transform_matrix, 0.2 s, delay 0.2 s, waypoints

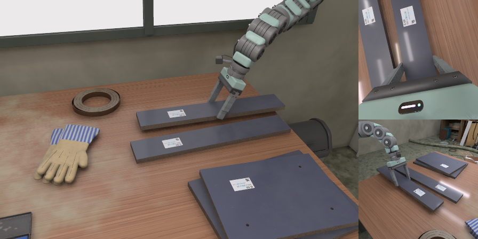R 409 24 833, 40 0 -92, -2 -100 0, 90. Camera 872 962 1525, -26 -77 -59, -95 29 4
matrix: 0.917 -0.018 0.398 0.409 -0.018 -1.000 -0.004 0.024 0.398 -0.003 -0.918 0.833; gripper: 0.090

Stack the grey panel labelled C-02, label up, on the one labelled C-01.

matrix: 0.913 -0.025 0.407 0.441 -0.020 -1.000 -0.016 0.111 0.408 0.006 -0.913 0.875; gripper: 0.080
